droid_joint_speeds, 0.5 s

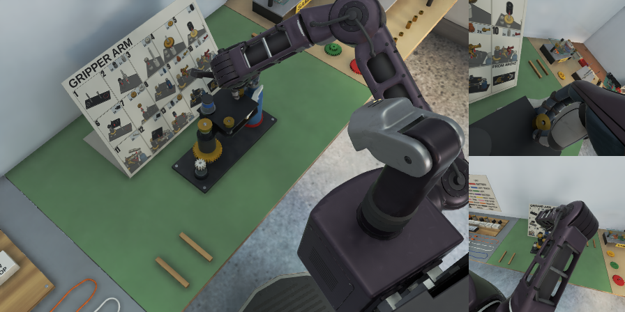R joints 118 7 -131 92 89 -77 129, 541 -48 177, 0 0 -100, 64 -76 0, 18, tips 12 23 105, 21 53 105, 5 54 105, -9 35 47, -18 35 43. Torso joints 606. Base. Camera -76 314 1022, 46 -26 -85, -49 -87 0

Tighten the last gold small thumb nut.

[0.05, 0.23, 0.00, 0.32, -0.41, 0.35, -0.43, 0.69, -0.004, -0.035, 0.009, 0.004, 0.022, 0.005, 0.000, 0.016, 0.004, 0.000, -0.001, 0.000, 0.000, 0.000, 0.000, 0.000, 0.000, 0.000, 0.000]
